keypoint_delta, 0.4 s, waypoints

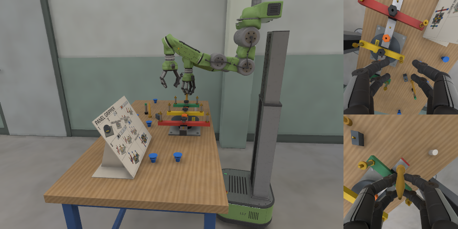R 115 380 1551, 0 100 0, 78 0 63, 11, tips 19 -13 147, 18 13 147, -18 6 144, -18 -5 144. L -14 270 1321, 0 100 0, -97 0 -23, 48, tips 18 32 147, 18 -32 147, -18 -32 147, -18 32 147. Base. Camera 572, -1 33 94, 100 2 0

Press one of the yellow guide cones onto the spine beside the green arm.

R500500503508499506491499493t500510496i501485494m500494497r500505498 L502499502504500503495500499t500500500i500500500m500500500r500500500 B500500500
